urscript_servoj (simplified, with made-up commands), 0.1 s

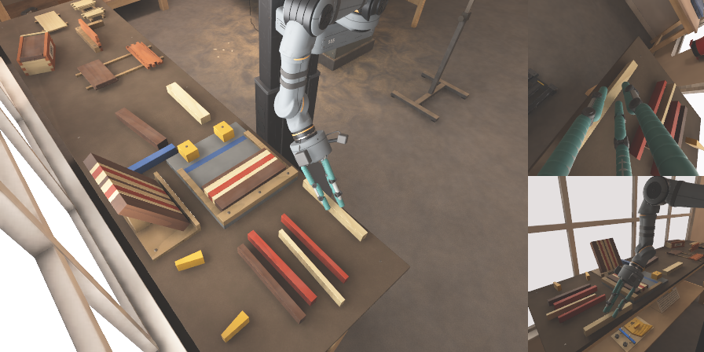R joints -6 76 69 110 -64 -51 106, 533 -256 49, 69 9 -72, 71 8 70, 35. Torso joints 925. Base. Camera 916 -710 863, -54 32 -78, 51 86 0
servoj([-0.1102, 1.3221, 1.2025, 1.9211, -1.1232, -0.8920, 1.8417])
rq_move(185)
set_torso([0.925])
set_base([0.000, 0.000, 0.0000])

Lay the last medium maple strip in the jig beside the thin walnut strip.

servoj([-0.1112, 1.3213, 1.2384, 1.8976, -1.1043, -0.8947, 1.8224])
set_base([0.000, 0.000, 0.0002])
